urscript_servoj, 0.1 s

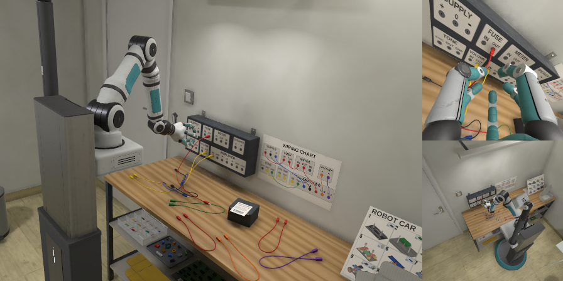R joints -26 42 121 35 -53 98, 666 168 1060, 92 -6 -40, -19 -94 -28, 42, tips 0 -29 147, 28 -9 147, 17 23 147, -17 24 146, -28 -9 147. Torso joints 837. Base. Camera -544 -1134 1688, 68 65 -34, 71 -70 9
servoj([-0.4531, 0.7411, 2.1198, 0.6087, -0.9274, 1.7141])
rq_move(186)
set_thumb([0.000, -0.029, 0.147])
set_index([0.028, -0.009, 0.147])
set_middle([0.017, 0.023, 0.147])
set_ring([-0.017, 0.024, 0.146])
set_little([-0.028, -0.009, 0.147])
set_torso([0.837])
set_base([0.000, 0.000, 0.0000])

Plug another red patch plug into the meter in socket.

servoj([-0.5062, 0.7577, 2.1312, 0.8779, -0.9379, 1.6537])
set_ring([-0.018, 0.024, 0.147])
set_little([-0.029, -0.009, 0.147])
set_base([0.000, 0.000, -0.0001])
